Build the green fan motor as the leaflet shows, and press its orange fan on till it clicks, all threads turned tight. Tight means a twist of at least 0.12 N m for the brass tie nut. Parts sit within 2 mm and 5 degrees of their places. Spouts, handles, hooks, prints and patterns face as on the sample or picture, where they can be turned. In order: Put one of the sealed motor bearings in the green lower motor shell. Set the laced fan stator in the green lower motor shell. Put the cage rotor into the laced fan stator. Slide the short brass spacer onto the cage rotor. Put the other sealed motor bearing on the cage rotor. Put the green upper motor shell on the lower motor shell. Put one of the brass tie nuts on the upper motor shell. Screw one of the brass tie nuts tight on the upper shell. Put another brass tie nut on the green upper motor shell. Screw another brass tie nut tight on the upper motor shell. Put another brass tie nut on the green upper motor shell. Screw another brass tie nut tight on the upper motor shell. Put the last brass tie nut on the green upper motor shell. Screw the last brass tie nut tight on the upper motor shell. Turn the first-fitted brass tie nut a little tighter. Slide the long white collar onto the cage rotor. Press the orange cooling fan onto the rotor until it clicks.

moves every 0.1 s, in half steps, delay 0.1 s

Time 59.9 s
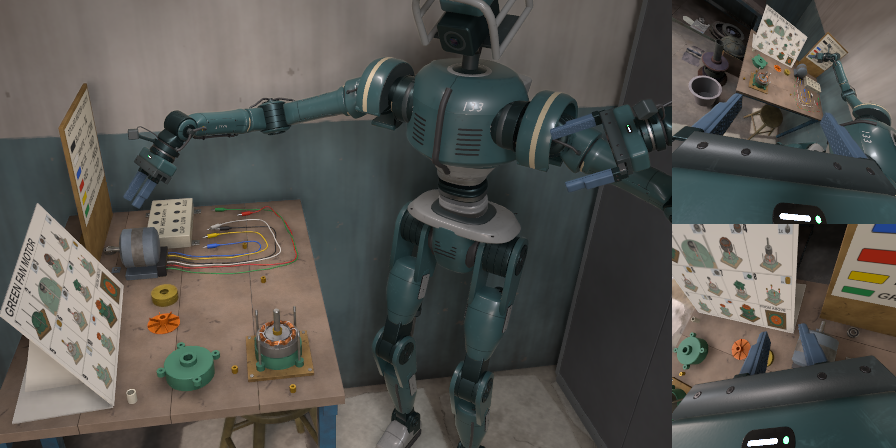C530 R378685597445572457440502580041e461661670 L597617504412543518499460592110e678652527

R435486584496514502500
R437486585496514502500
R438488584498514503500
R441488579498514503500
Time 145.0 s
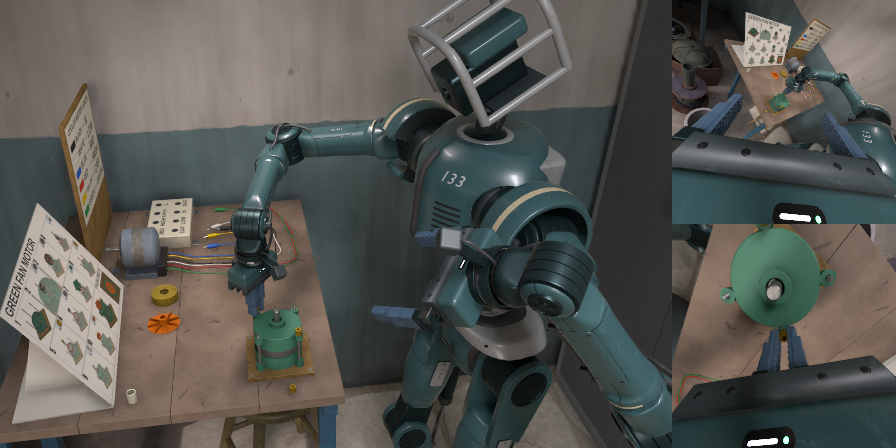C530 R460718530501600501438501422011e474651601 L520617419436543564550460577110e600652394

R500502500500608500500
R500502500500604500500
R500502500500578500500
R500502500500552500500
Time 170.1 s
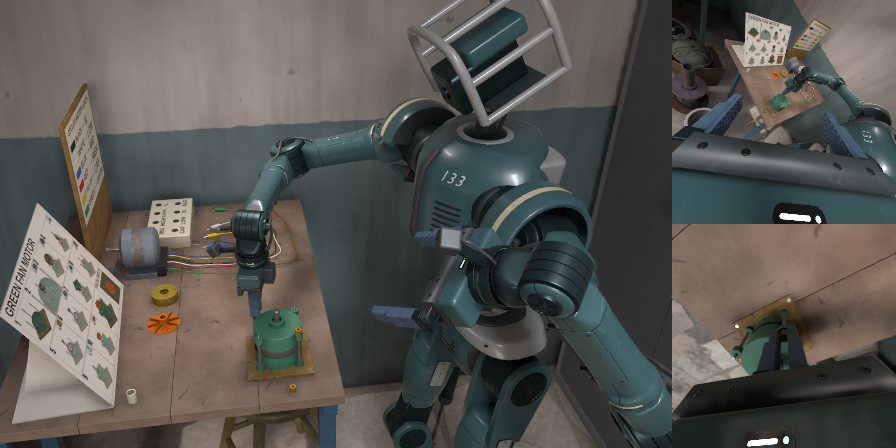C530 R460718529501600500513499599011e477660602 L520617419436543564550460577110e600652394

R500500500500534500500
hold
hold
hold
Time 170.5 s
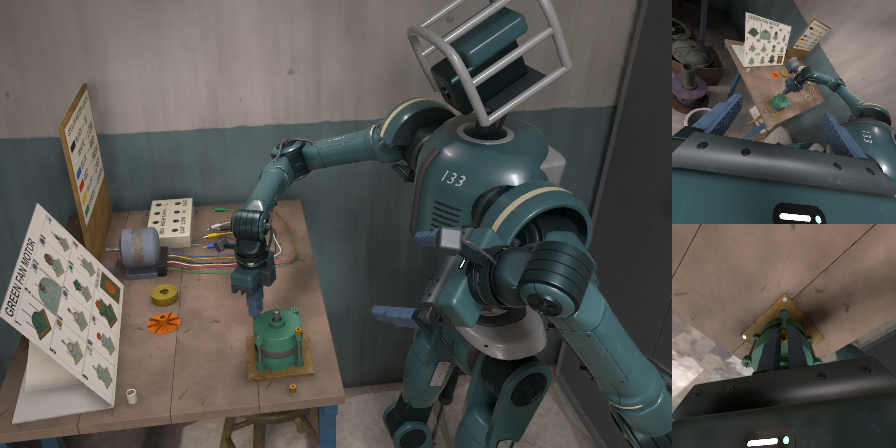C530 R460718529501600500536499593011e477661602 L520617419436543564550460577110e600652394

R500500500500522500500
R500500500500540500500e498496499
R500500500500530500500
R500500500500512500500
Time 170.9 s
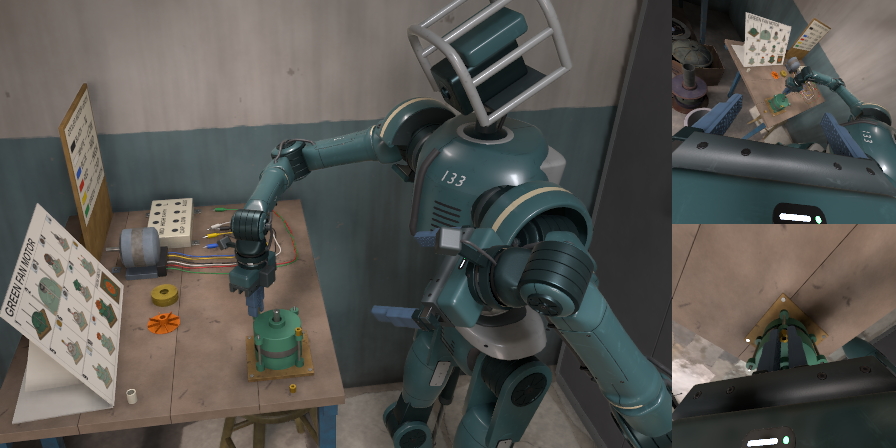C530 R460718530501600500549499587011e477661602 L520617419436543564550460577110e600652394

hold
hold
R500500500500502500510
R500500500500502500508
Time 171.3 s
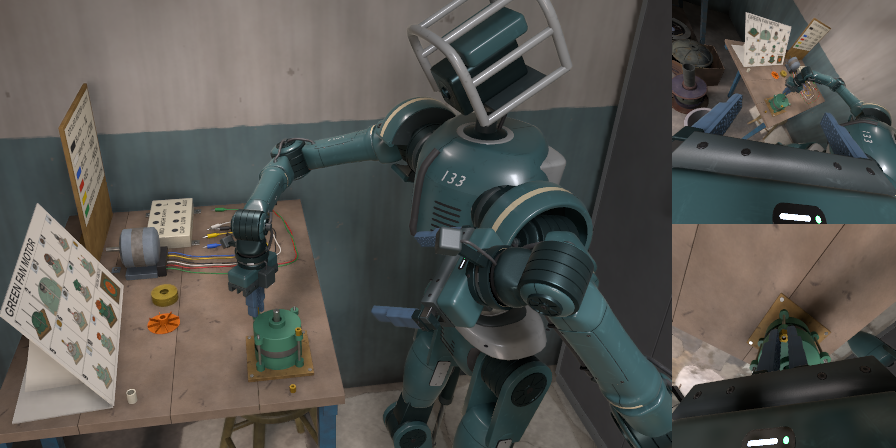C530 R460718529501600500553499585011e477661602 L520617419436543564550460577110e600652394

hold
hold
hold
hold
R501478498500496500500
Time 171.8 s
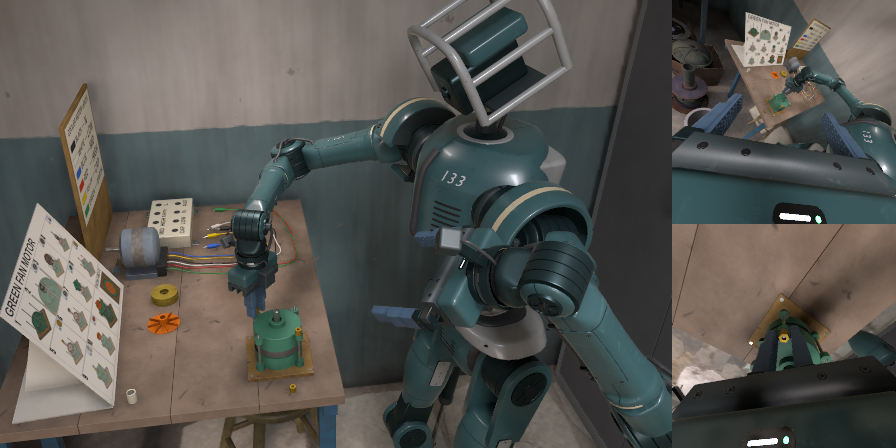C530 R460718529501600500553499585019e477661602 L520617419436543564550460577110e600652394

R503458495500488500500
R506456490499478502500
R511464483500468500515
R512468477500464500500
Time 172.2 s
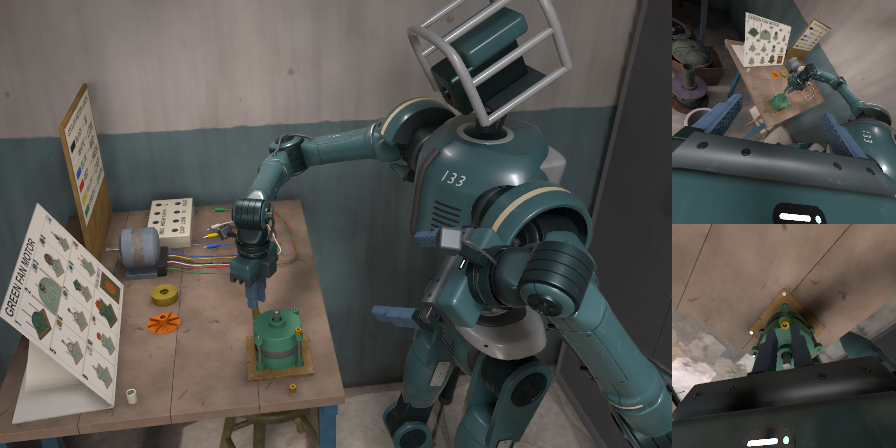C530 R461711528500600500542500591019e476658601 L520617419436543564550460577110e600652394

R515472476500464500500
R516472475502464501500
R517474473500464500500
R517476473500464500500
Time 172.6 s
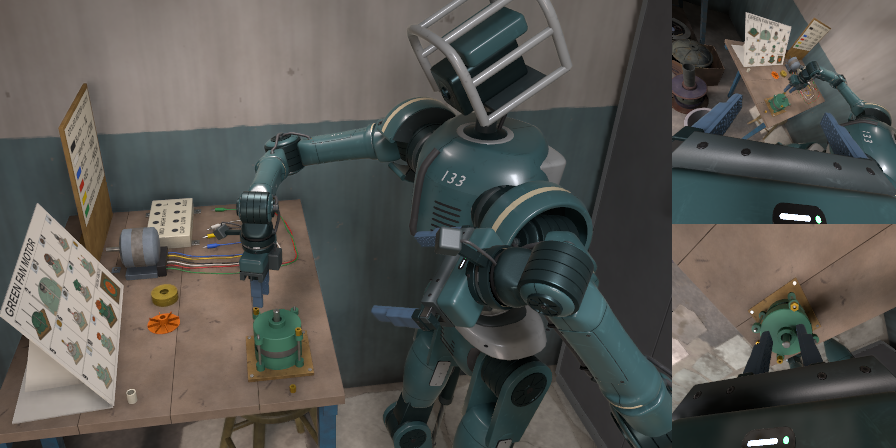C530 R464704522500600500515500599034e473655597 L520617419436543564550460577110e600652394

R517476473500464500500
R515476472500464500500
R516478470500464500500
R518478471500464500500
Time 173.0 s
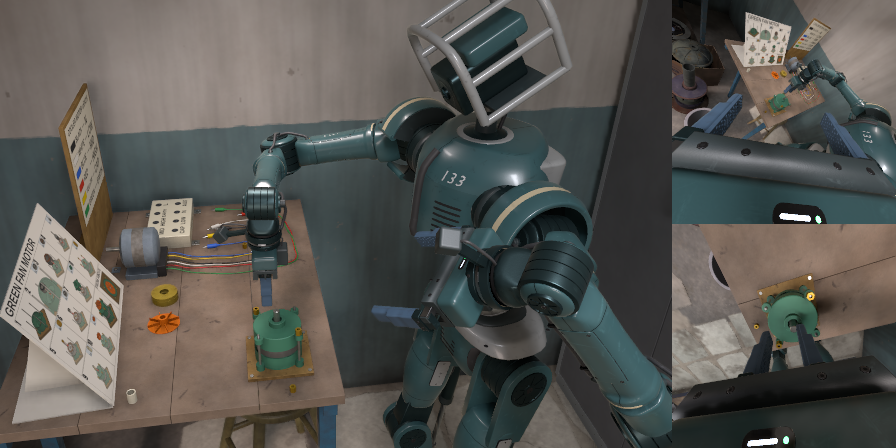C530 R467699516500600500487500599034e471653591 L520617419436543564550460577110e600652394

R518478471500464500500
R519482470501464498500
R518484469500464500500
R519492467500464500500
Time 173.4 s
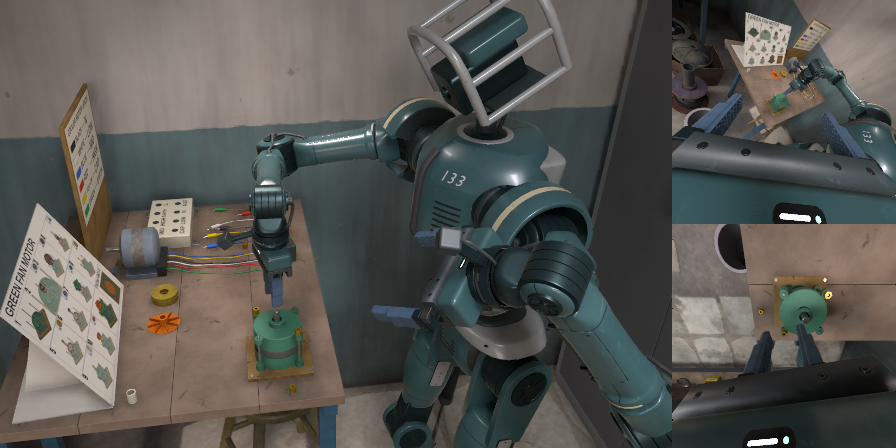C530 R472694509500600500460500592034e470650584 L520617419436543564550460577110e600652394

R521500466500464500500
R520512468500464500500
R517522473500464500500
R514528478500464500500
